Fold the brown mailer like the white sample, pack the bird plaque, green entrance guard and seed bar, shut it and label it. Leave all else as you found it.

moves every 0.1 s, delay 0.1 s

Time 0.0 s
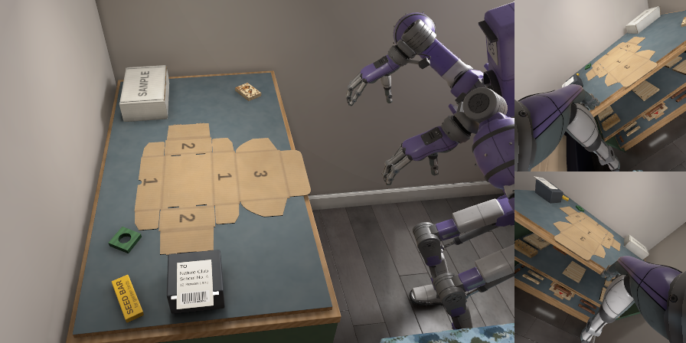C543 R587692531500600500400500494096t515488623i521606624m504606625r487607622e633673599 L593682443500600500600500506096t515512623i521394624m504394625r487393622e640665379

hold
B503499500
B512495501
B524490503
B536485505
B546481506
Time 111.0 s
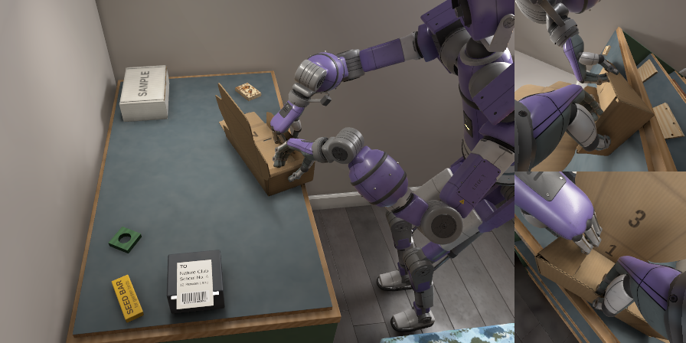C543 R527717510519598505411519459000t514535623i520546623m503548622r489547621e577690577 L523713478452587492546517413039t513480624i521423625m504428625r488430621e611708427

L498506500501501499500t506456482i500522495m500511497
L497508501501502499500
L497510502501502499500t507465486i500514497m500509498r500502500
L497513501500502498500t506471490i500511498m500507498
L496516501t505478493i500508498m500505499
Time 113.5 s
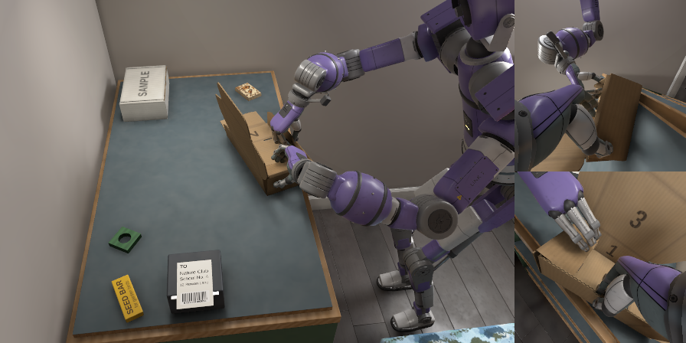C543 R527717510520598505411520459000t514535623i520546623m503547622r489547620e577690577 L518712475444576534481528406067t513493624i520408625m503415625r488415621e605702425

L489499494504498514500t502501500r500499500
L488500493502499513500t501497500i500505500
L488502494502498512500t500498500
L489502494502498512500i499506500
L489502494502498512500t500498501i500502501
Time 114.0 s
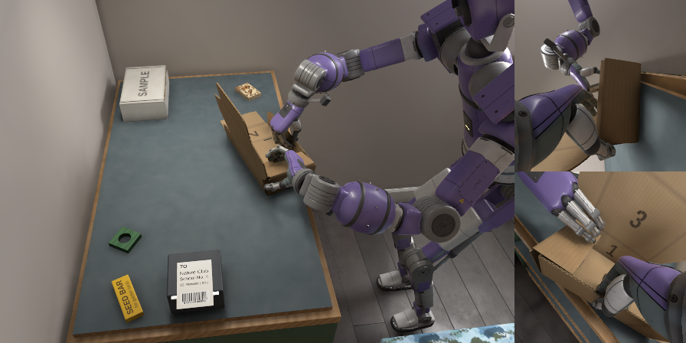C543 R527717510520598505411520459000t514535623i520546623m503547622r489547620e577690577 L512710472426557536477529407070t515495624i521407625m504414625r488413621e608706427

L489502494502498511500t500489501i500506501m500503500
L491503497501504509500t501481499i500510500m500505499
L493503500500511508500t501474497i500515500m500507499
L495502502500515505500t499508500i501502500m500497500
L496502503500516503500t499516500
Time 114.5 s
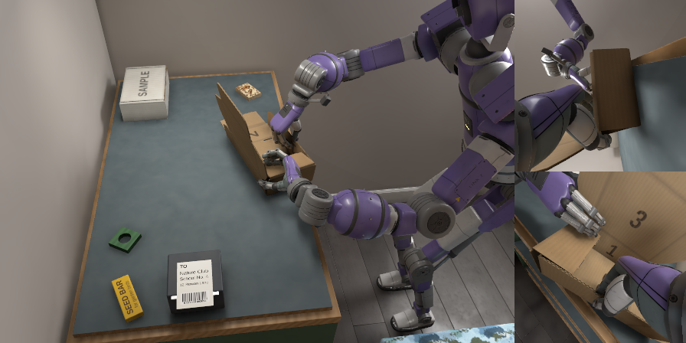C543 R527717510520598505411520459000t514535623i520546623m503547622r489547620e577690577 L507710471421541545463527411045t516478624i520416626m504419625r488413621e607706430

L497502504500516502500t499518500
L498502504501515501500t500506500i501498500
L499502503500510500500t501500500i501498500
L500502502t500498500
L502501501500500500500
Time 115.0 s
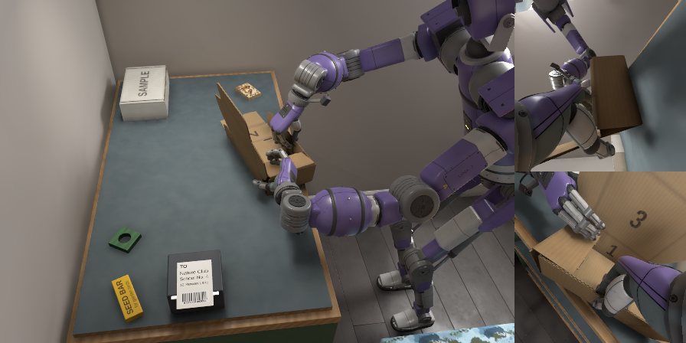C543 R527717510520598505411520459000t514535623i520546623m503547622r489547620e577690577 L508710473433538563442526423065t515494624i521413626m504414625r488413621e595696434

L504502501t500499500
L505502502500500501500
L506502503
L506502503500500501500
L505502503i501500499
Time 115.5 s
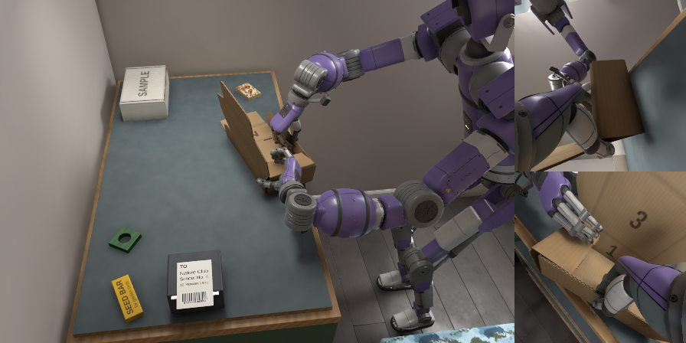C543 R527717510520598505411520459000t514535623i520546623m503547622r489547620e577690577 L511710474432537563442526422065t515494624i521413626m504414625r488413621e598699433

hold
L500502501500500500500t501497500i501501500
L500501501
Lt502495500
hold
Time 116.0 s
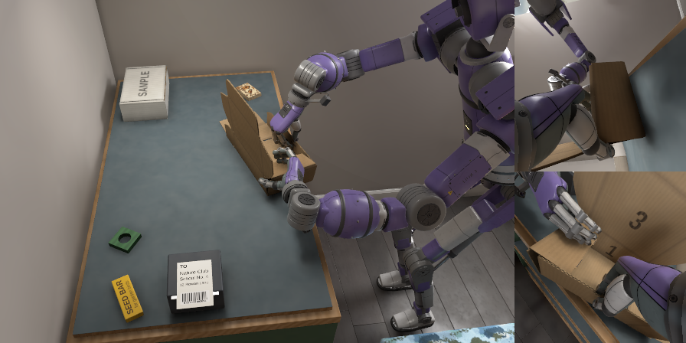C543 R527717510520598505411520459000t514535623i520546623m503547622r489547620e577690577 L512710475431537563442525422067t514495624i522414625m504414625r488413621e600701433

Lt502495501
L499502499498502501500t502495501i499500500
L500502497497504502500t502494501
L500502496499504503500
L500503497501504503500
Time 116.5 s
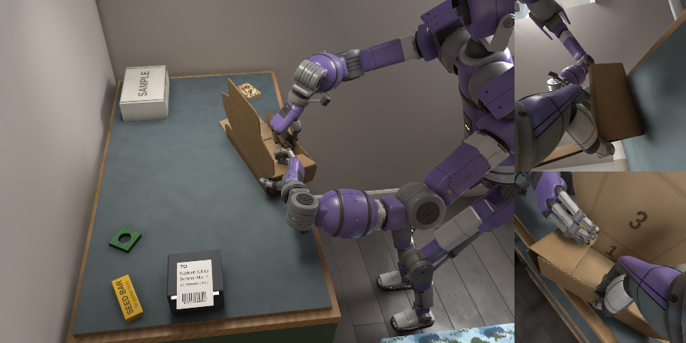C543 R527717510520598505411520459000t514535623i520546623m503547622r489547620e577690577 L513710474433537565439522424064t515493625i521413625m504414625r488413621e599700432

L500504498501502503500
L499506500501500503500i501501500
L499508500500499503500
L499509500500499503500
L498510501499498502500i502502501
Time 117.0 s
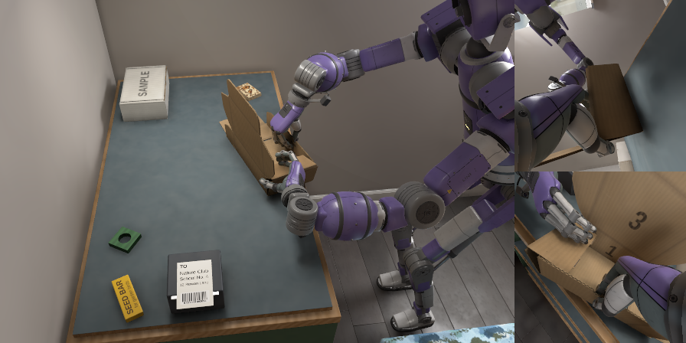C543 R527717510519598505411520459000t514535623i520546623m503547622r489547620e577689577 L513710473432531566436520426063t515492625i520413625m504414625r488413621e599700433

L498510502t501498500
L498510503498498501500
L497511503498497501500
L497512503498497502500i504503500
L497512503498497502500t501499499i504504500
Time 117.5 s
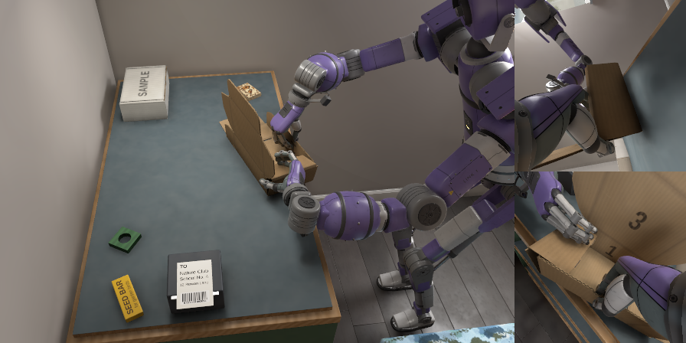C543 R527717510519598505411519459000t514535623i520546623m503547622r489547620e577690577 L513711473430533564439519423063t515492625i519413626m504414625r488413621e600701432

L497512503498497502500
L497513504
Li504502500
L498512502499499503500
Lt500500501i504501501
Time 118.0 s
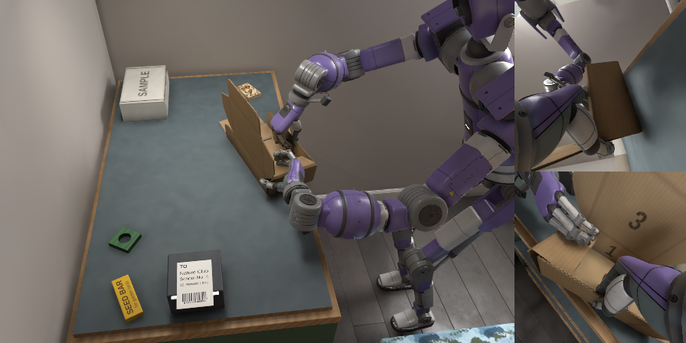C543 R527717510519598505411519459000t514535623i520546623m503547622r489547620e577690577 L512711474429535561441519421062t516491624i520415625m504414625r488413621e601702432

hold
Li504502501m500501500r500501500
L498513500500498502500
L498514498500497501500t500495500i501502500r500505500
L498515498500498502500t500489500i500504500m500502500
L498515499500498503500t500484499i500508500m500504500
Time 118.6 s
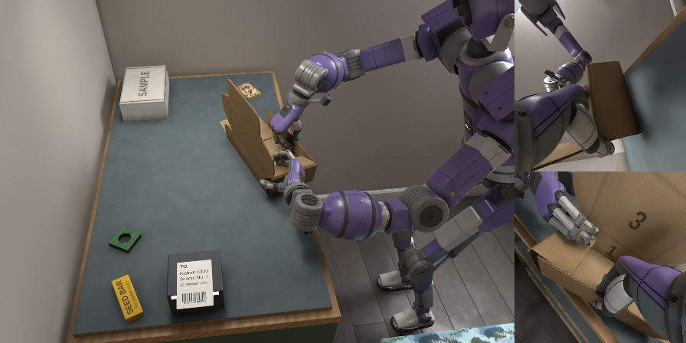C543 R527717510519598505411519459000t514535623i520546623m503548622r489547620e577690577 L512711474429536560443521420062t515491624i520414626m504415625r488417621e601702432

L498515498500494503500t501489499i501507500m500503500
L499514496500489503500t501494500i502504500m499500500
L500514495500487503500t502499500i502502500m500498500
L500514495499487503500t501501500i503501500e526519496
L500514495499486503500t501498500i503505501m500503500r500503500
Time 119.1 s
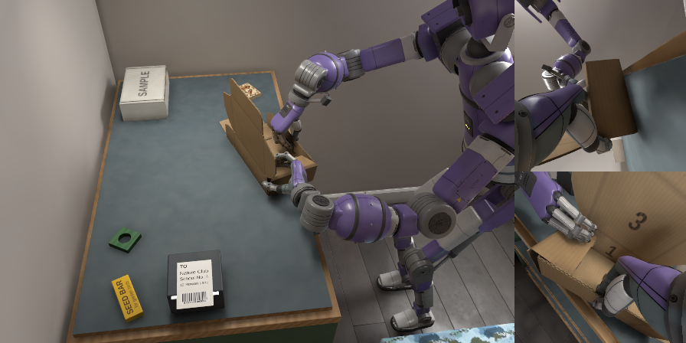C543 R527717510519598505411519459000t514535623i520546623m503547622r489547620e577690577 L512712471421536549456523413055t514485624i518414625m504416625r488418621e607707431

L501513495499486504500t500503500i503504501m500499500r500496500
L501513495499486504500t500506500i502503501
L501513496499487503500
L500513497498492503500i503504500
L499513499i504506500
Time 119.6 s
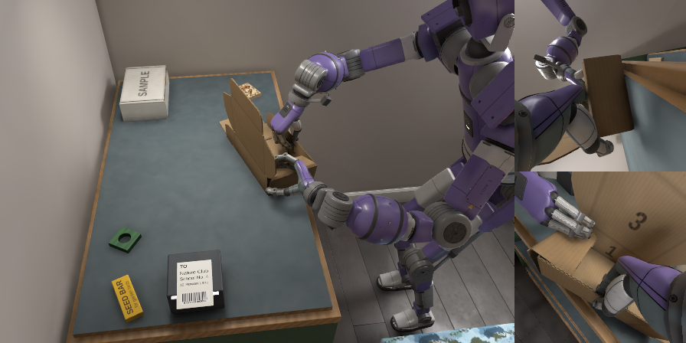C543 R527717510519598505411519459000t514535623i520546623m503548622r489547620e577690577 L513712468412536530477524406062t515490624i517411625m504415625r488415621e618714429

Li505507500
L497502500500500500500i505508501
Li505508501
L498503499i505508501
hold
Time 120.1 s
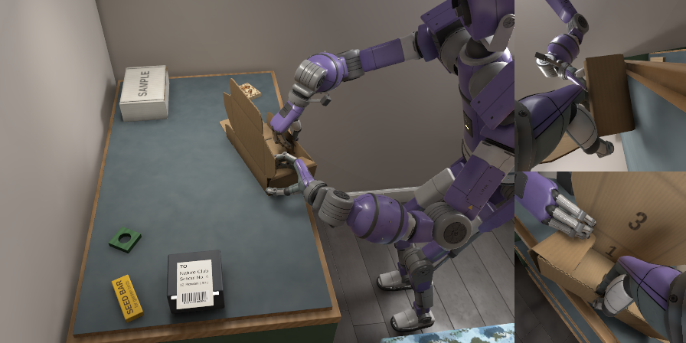C543 R527717510519598505411520459000t514535623i520546623m503547622r489547620e577690577 L513711468412536530478526406062t515491624i521414625m504415625r488415621e618714429

hold
Li502506500
L498506498
L499511498497500502500i501506500
L499515498496499504500
L499515498i501506500
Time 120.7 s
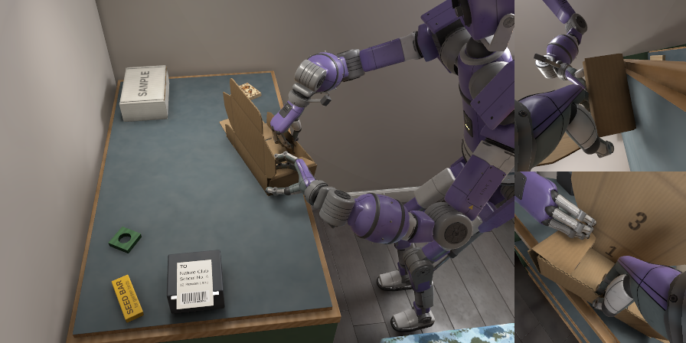C543 R527717510519598504411519459000t514535623i520546623m503548622r489547620e577690577 L513711468411534529478524405061t515491624i522415626m504415625r488415621e619715429

L499515498
hold
hold
L499515499501498503500t500497500i502503500m500503500r500503500
L500516499506496504500t500491500i501501500m500508500r500509500
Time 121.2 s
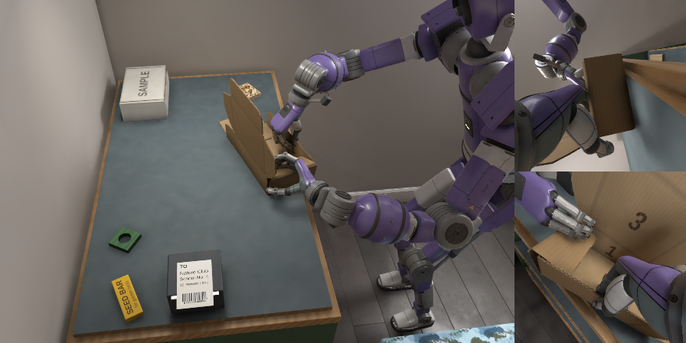C543 R527717510519598505411519459000t514535623i520546623m503548622r489547620e577690577 L513712468411534529479525405062t515491624i520414625m504415625r488415621e619715429

L501516499508495504500t500488500i501501500m500512500r500512500
L501515500507494505500t500498500i502503500m500499500r500502500
L501514501507493506500t501488498i502512500m500499499
L501514501508492506500t503474493i502520499m500503498
L502514502509491506500t504464487i502526497m500510497
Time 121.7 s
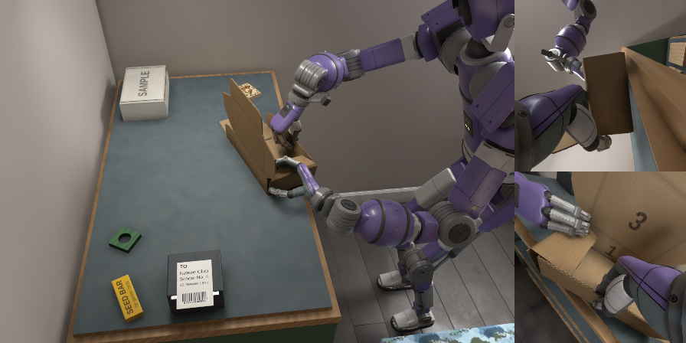C543 R527717510519598505411519459000t514535623i520546623m503547622r489547620e577690577 L514713467407526524489542410043t515477623i518416625m504421625r488421621e625720435

L502515502510491507500t503474489m500508498e517514524
L501515504509494506500t504472487i503528494m500512498r500504500e512510520
L501515505506498504500t504475490i503525495r500509500e506507517
L500515507499501501500t504479492i503522496m500506500
L499515508493503499500t503486495i502516497m501503500r500505500
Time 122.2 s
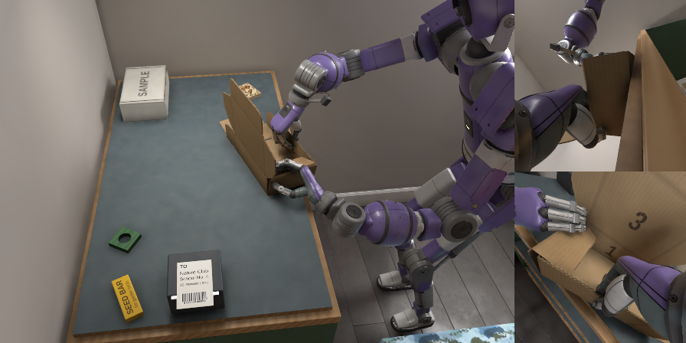C543 R527717510519598505411519459000t514535623i520546623m503547622r489547620e577690577 L515713467403519518496559419021t514464621i518424624m504433623r488427621e631725443

L498514508490505499500t503494499i502511499m501500501
L498515508490505499500t503499500i502507500m500498501
L498515508491505499500t503502501i502504500m500497501
L498515508490505499500t503504502i502502501m500497501
L498515508490505499500t503505502i503501501m500497501
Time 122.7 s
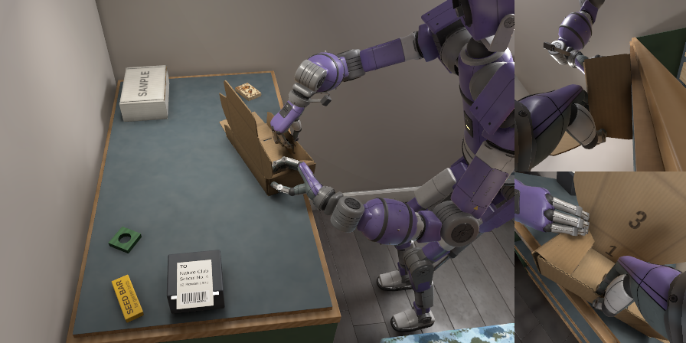C543 R527717510519598505411519459000t514535623i520546623m503548622r489547620e577690577 L514713469406528520496550414026t512469622i518425624m504431624r488430621e629723437

L498514507491505499500t504504501
hold
Lt503497500i502504500
Lt503491498i502507499m500502499
Lt503485497i502511499m500504499
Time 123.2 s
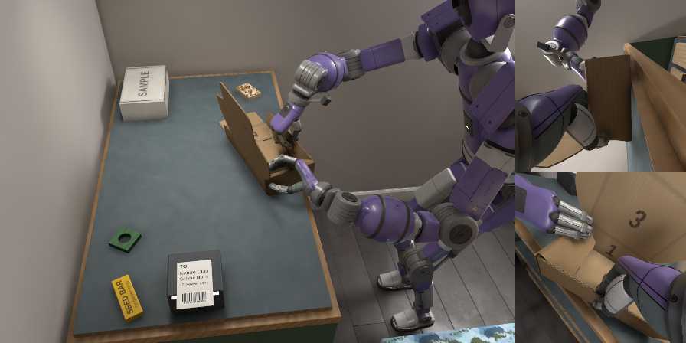C543 R527717510519598505411519459000t514535623i520546623m503547622r489547620e577690577 L514713470408533522495545411034t513475623i519424625m504429625r488430621e626720434

Li502510499
L500514503i502508499
L500514503496502503500t503490498i502506499m500499500
Lt503492498i502504500
L500514504497502503500t503495499i502503500m500498500
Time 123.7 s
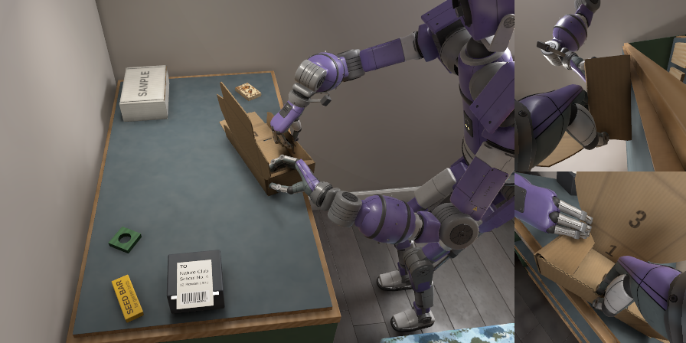C543 R527717510519598505411519459000t514535623i520546623m503547622r489547620e577690577 L514713470408534521495544410030t513474623i519426624m504432624r488430621e626720434

Lt502497499i502502500m500498500
L500515504
L500516503t502495499i502504500
L500517503t503489498i502507500m500501500
L500518504t504482496i502511499m500504500
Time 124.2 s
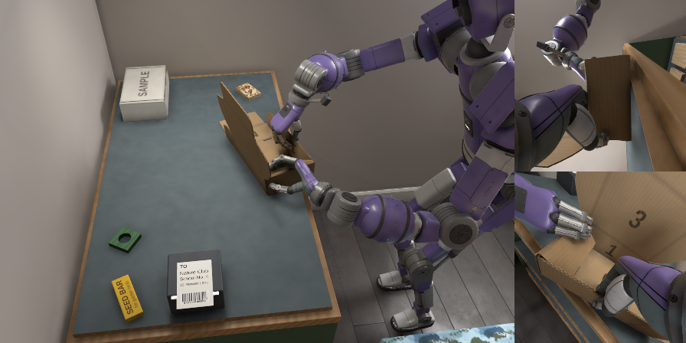C543 R527717510519598505411519459000t514535623i520546623m503548622r489547620e577690577 L514714470408534522495544410033t513475623i518424625m504429624r488430621e626720434

L500519504t504482495i502512498m500504499
L499520504t504484496i502511499m500502499
Lt504488498i503507500m500499500
L500520504t504492498i503505500
Lt504494499i503505500m500498501
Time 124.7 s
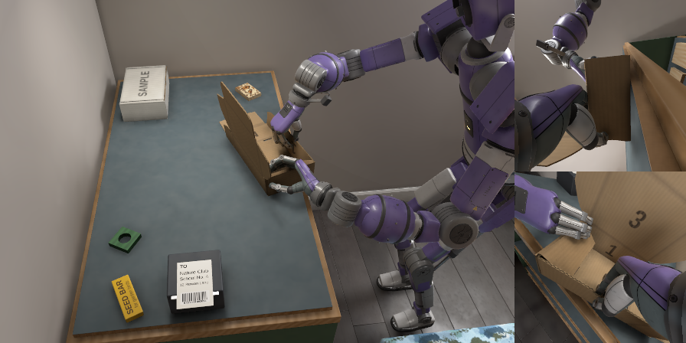C543 R527717510519598505411519459000t514535623i520546623m503548622r489547620e577690577 L514714470408534521496545411030t512473623i518425624m504432624r488430621e626720434

L499520504t504495499i503504500
Lm500498500
Lt504494499m500499500
Lt504491499i503508500m500501500
Lt504487497i503510499
L499518503496500503500t506476492i503517497m500505498
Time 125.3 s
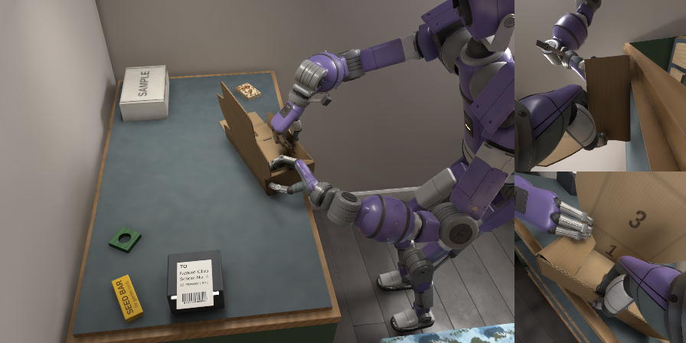C543 R527717510519598505411519459000t514535623i520546623m503548622r489547620e577690577 L514714470408534521496545411032t512474623i518423624m504430624r488430621e626720434

L499516501496498503500t507468487i503521495m501507497
L499514500494500501500t507470488i502519496
L499513501491506498500t506474490i502516497m500504499
L499512503488510495500t505479492i502513498m500502499
L499511503487510494500t505483494i502510499m500500501
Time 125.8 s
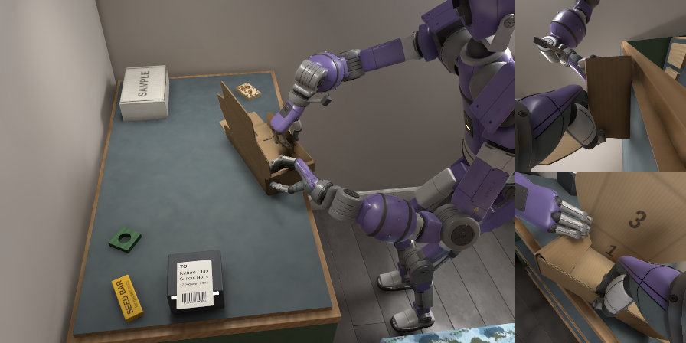C543 R527717510519598505411519459000t514535623i520546623m503548622r489547620e577690577 L514714470410539519499541409022t512468622i519429623m504435623r488430621e625719431

L500511503489510494500t504487497i502507500m500498501
L501511503491510493500t504491498i502505500m500497501
L501510503492509493500t503494499i502504500m500497501
L502509503493509493500t504495499i502503500m500497501
L502509503493509492500t505493498i502505499m500499500
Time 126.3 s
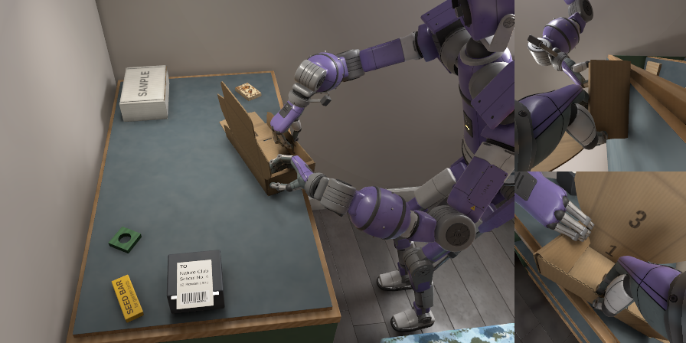C543 R527717510519598505411520459000t514535623i520546623m503547622r489547620e577690577 L514714470419555522492526404027t512471623i519427625m504432624r488430621e618712425

L502508503493509492500t505488497i502508499m500501499
L503507503492509492500t505482495i502511498m500503499
L503507503492509491500t505476492i502514497m500504499
L503507503494507493500t505475491i502515497
L504507503497505496500t505473491i502517497m500505499r500502500
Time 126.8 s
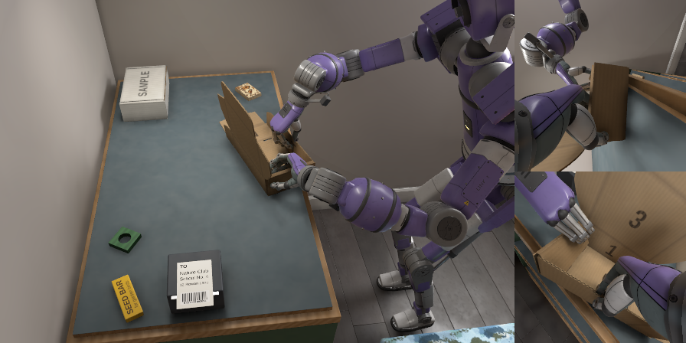C543 R527717510520598505411520459000t514535623i520546623m503547622r489547620e577690577 L515715471431568523483516403027t513473623i519427625m504434623r488430621e610704423

Lt504475492i502516497m500503500r500503500
Lt503478493i502514497m500501500
Lt502485496i501509498m500498501
L501507501501503502500t501493498i501505499m500499500
L497504499503504509500t501500500i501500500m500501500r500499500
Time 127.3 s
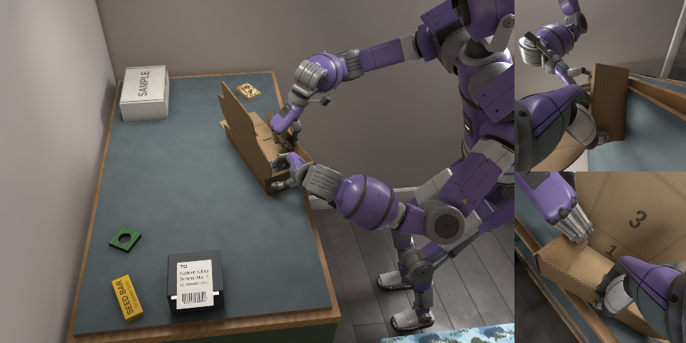C543 R527717510520598505411520459000t514535623i520546623m503547622r489547620e577690577 L515715471432570523482515403026t513472623i518427625m504435624r488433621e609703423

L496503499506503512500t500501500i501499500m500500499r500498500
L498504498509500512500t499501500m500499500r500497500
L498506498511498511500t497500500
L499506498511498511500i501502500
L499506498511498511500t499497500i503502500m500498501r500502500
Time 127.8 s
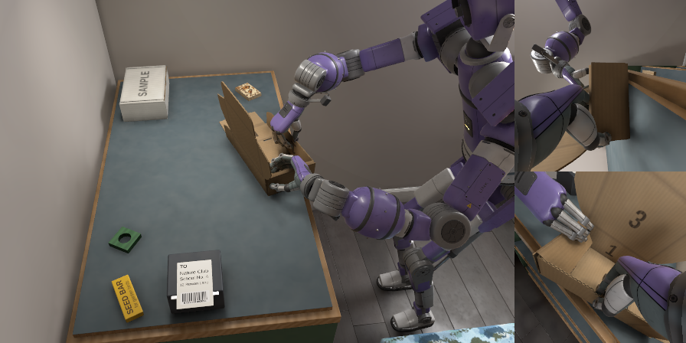C543 R527717510519598505411520459000t514535623i520546623m503547622r489547620e577690577 L515714470420551531480526406033t517476624i518422625m504434624r488430621e615709425

L499507498510498510500t499490499i503506500m500500501
L500507499510498510500t500482496i503511499m500503500
L500508499510498510500t499479494i502514498m500505499
L500508499507500508500t499481495i502512499m500503499
L500508500503501505500t498485496i502509499m500501499
